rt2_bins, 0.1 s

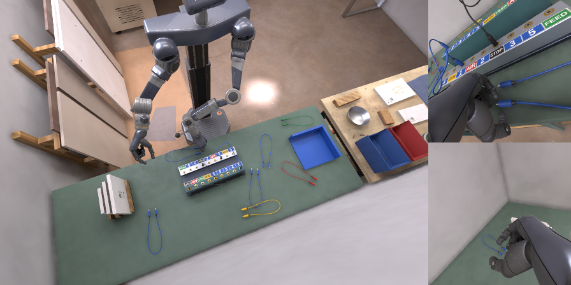R 558 -434 1277, 73 22 -65, 29 -96 1, 14, tips 15 26 124, 15 67 125, 7 44 74, -10 40 66, -21 39 60. L 435 -177 864, 0 0 -100, -95 -32 0, 15, tips 17 -26 107, 17 -68 108, 6 -43 75, -10 -40 66, -21 -39 60. Base. Camera 875 -243 2131, -32 13 -94, 34 94 1

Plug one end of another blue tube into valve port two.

0 128 128 128 128 128 128 218 128 128 128 128 128 128 128 128 128 128 128 128 128 128 128 128 129 126 128 128 129 215 128 128 128 128 128 128 128 128 128 128 128 128 128 128 128 128 128 128
